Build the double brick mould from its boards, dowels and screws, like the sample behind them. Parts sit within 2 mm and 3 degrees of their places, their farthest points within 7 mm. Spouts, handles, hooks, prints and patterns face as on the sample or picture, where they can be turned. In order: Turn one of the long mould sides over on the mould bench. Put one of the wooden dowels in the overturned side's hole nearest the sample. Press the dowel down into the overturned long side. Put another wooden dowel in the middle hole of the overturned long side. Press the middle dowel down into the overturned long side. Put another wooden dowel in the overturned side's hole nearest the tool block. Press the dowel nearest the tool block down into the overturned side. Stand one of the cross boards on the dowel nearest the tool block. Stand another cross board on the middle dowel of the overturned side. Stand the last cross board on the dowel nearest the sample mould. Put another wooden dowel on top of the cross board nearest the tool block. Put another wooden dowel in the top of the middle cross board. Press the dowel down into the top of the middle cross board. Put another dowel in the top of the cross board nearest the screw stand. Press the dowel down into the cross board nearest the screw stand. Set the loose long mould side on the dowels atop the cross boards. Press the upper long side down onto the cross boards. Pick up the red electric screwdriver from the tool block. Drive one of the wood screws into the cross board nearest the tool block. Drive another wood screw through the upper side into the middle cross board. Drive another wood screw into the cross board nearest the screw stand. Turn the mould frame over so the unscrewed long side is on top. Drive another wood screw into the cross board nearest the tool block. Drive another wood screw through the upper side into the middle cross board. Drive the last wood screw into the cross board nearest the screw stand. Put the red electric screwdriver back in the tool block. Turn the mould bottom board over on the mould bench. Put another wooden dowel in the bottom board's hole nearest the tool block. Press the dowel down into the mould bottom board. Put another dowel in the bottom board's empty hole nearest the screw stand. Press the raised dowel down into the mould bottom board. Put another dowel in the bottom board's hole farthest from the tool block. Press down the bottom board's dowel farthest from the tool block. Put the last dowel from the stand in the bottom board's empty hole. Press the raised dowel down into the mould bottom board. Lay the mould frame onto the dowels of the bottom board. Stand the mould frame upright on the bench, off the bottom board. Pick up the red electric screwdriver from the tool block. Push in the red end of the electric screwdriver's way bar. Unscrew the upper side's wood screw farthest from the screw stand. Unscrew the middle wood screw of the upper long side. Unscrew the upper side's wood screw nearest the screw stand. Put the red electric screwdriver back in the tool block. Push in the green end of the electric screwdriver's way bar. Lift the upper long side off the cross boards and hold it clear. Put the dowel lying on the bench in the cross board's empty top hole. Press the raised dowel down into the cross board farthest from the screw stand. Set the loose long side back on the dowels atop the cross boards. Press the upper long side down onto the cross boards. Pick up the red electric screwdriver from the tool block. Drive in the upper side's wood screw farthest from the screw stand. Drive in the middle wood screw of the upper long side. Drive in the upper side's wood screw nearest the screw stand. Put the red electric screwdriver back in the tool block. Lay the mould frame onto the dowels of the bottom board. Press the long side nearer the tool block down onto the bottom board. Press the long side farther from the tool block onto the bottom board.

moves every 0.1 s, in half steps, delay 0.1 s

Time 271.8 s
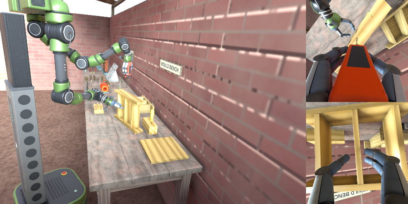C519 R442645633571550550443500582034t500474645i512526646m488525646e364600540 L453574641499600501544500590036t500526644i512474646m488474646e369558625

hold
hold
hold
hold
hold
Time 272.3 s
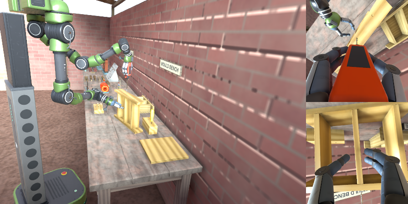C519 R442645633571550550443500582034t500474645i512526646m488525646e364599540 L453575641499600501544499590036t500526644i512474646m488474646e369559625

L494496500
hold
hold
L496494500
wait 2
R502502506 L496502502
R511506511 L496508504498500498500
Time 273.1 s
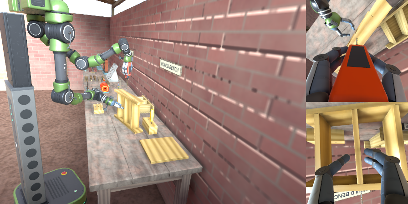C519 R442645633571550550443500582034t500474645i512526646m488525646e364599540 L453575641500600501544499590036t500526644i512474646m488474646e369559625

R515510517 L496512504
R517512517 L498510502
R517512517 L498510500
R517512513 L496508498
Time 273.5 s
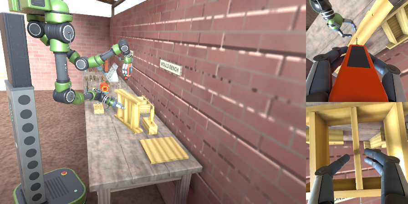C519 R445647636571550550443500582034t500474645i512526646m488525646e365600544 L453577642500600500544500590036t500526644i512474646m488474646e368560626

R515510511 L496506498
R515510513 L496504498
R513508511 L496504500
R511508509 L496504500
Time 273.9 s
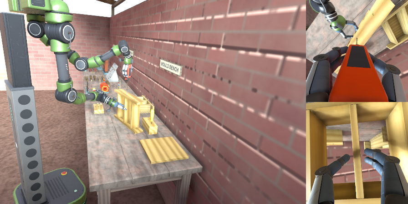C519 R448649638571550550443500582034t500474645i512526646m488525646e366599547 L453579642500600500544500590036t500526644i512474646m488474646e368561626

R506504506
L496498500
hold
hold
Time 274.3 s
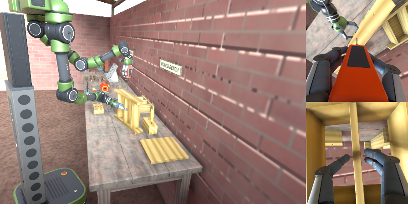C519 R450650639571550550443500582034t500474645i512526646m488525646e367599549 L453580642500600500544500590036t500526644i512474646m488474646e367561626

hold
hold
R496498502
hold
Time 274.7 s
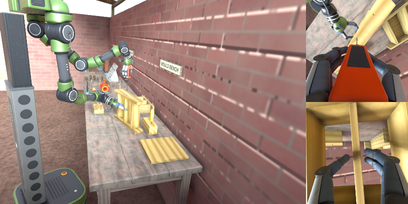C519 R450650639571550550443500582034t500474645i512526646m488525646e367599549 L453580642500600500544500590036t500526644i512474646m488474646e367561626

hold
hold
Rt500504500i500496500m500497500 L496504500
Rm500496500 L496510500
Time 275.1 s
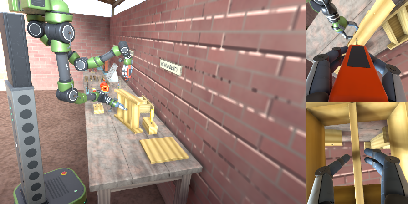C519 R450650640571550550443500582034t500474645i512525646m488525646e367599550 L453580642500600500544500590036t500526644i512474646m488474646e367561626

Rt500504500i500496500m500496500 L496518500
Rt500504500i500496500m500496500 L496518500
Rt500504500i500496500m500496500 L496520500
Rt500504500i500496500m500496500 L496518500
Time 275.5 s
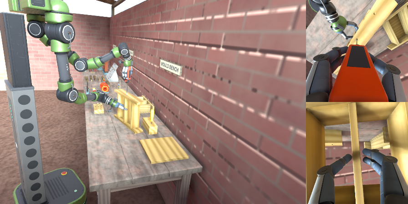C519 R450650640571550550443500582023t500480645i512520646m488520646e367599550 L453584642500600500544500590035t500526644i512474646m488474646e366563626

Rt500504500i500496500m500496500 L496518498
Rt500504500i500496500m500496500 L496524498t500468486i500526491m500527490
R498500500500498502500t500499500i500496500m500496500 L496524500500500502500
R500500500t500499500i500496500m500496500 L496526500
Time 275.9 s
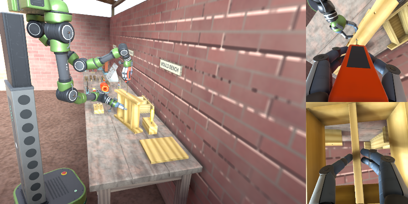C519 R449650639571550550443500582017t500482646i512516646m488516646e367599550 L453584642501600500544499590035t500526644i512474646m488474646e366563626

R500500500500496500500i500496500m500496500
Rt500501500i500501500m500501500
R500500498t500513495i500491497m500491497 L496526500
Rt500525488i500482492m500482492
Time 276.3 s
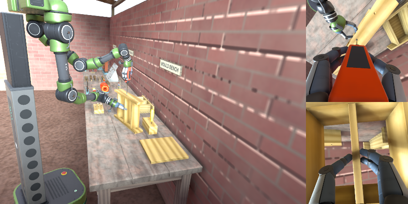C519 R449650639570550551441500581015t500482645i512515647m488515646e367599549 L453584642501600500544499590035t500526644i512474646m488474646e366562626

Rt500532481i500474487m500474487 L496526500
Rt500530482
Ri500474487 L496526500
Rt500529484 L496526498
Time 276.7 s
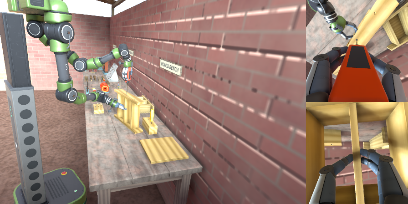C519 R450650640570550551441500581011t500485644i512514646m488514646e367599549 L453585642500600500544500590035t500526644i512474646m488474646e366562626

L496526498
R500500498498498500500 L496526498
hold
L496526498
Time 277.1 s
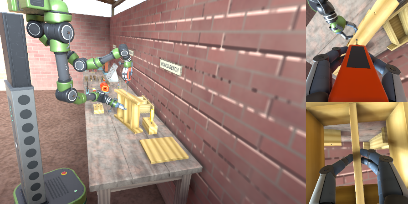C519 R450650640570550552440500580011t500485644i512514646m488514646e367599549 L453585642500600500544500590035t500526644i512474646m488474646e366562626

R500500498500500500500
L496526500
L496526500
hold
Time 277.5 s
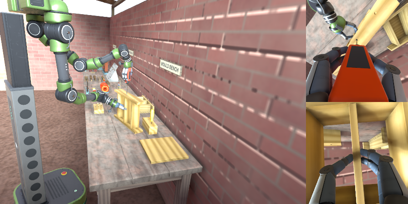C519 R450650640569550552440500580011t500485644i512514646m488514646e367599549 L453586642500600500544500590035t500526644i512473646m488474646e366563626

L496526498
L496526498
R500500496500498500500 L496526498
hold
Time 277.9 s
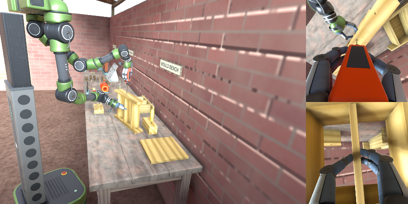C519 R450650640569550552440500580011t500485644i512514646m488514646e367599549 L453586642500600500544500590035t500526644i512473646m488474646e366563626

L496526498
hold
Ri500473486m500474487
hold
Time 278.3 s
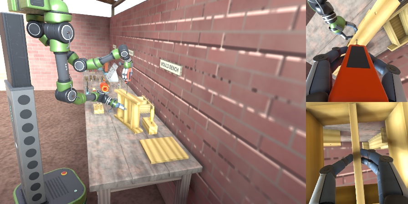C519 R450650640569550553439499579011t500485644i512514646m488514646e367599548 L453586642500600500543500590035t500526644i512473646m488474646e366563626

hold
hold
hold
L496524498
